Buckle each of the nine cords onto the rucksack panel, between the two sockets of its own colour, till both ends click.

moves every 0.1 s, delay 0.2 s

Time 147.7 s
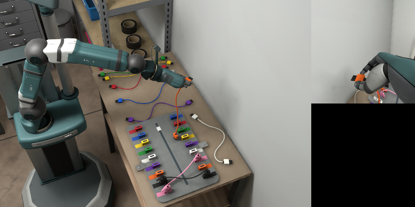C550 R529764497557564552567500426011t515529624i515564625m506545562e390720494

R470507481499503501500
R463509476499504502500
R458511473498504503500t502515496i503485496
R456512472497504503500t502518494i503482494
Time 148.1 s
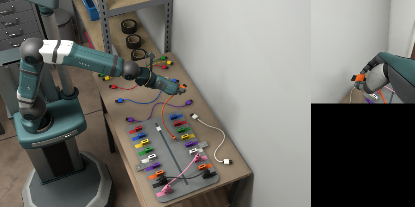C550 R521770493557565549565500424011t515529624i515564625m506545562e384718493

R456515472496504504500t503522493i504479492
R458517472495503506500t503525491i504476490
R460521473492501509500t503528489i504473488
R462525475490498512500t504531488i504471487
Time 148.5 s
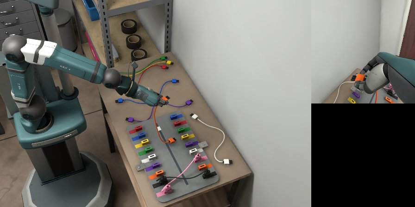C550 R502775481558569543560499420011t515529624i516564625m506545562e369716494

R467528478489496513500t504531487
R473528481489494513500
R480527485489491513500t506531487
R486527489489489512500
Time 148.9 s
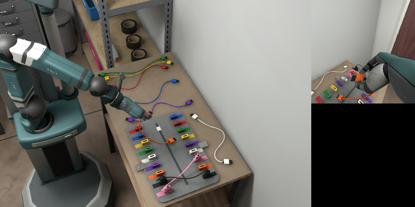C550 R486786471546582534562498422011t514529624i516563625m506545563e361715495

R492526493489488510500t504528489i505474489
R496525496489487509500t502520493i503481493m500500499
R499523499489486507500t501515496i502486496
R502522501490486506500t501513496i502488496
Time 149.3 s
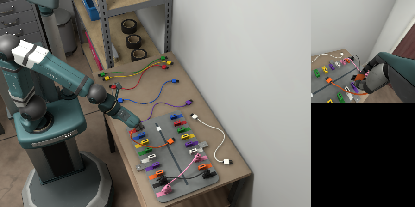C550 R478798466526593525574497432010t517529624i515564625m506545563e364715494

R504522503490486506500
R505521504490485505500m500500501
R505521504490485505500
R504521503490485505500
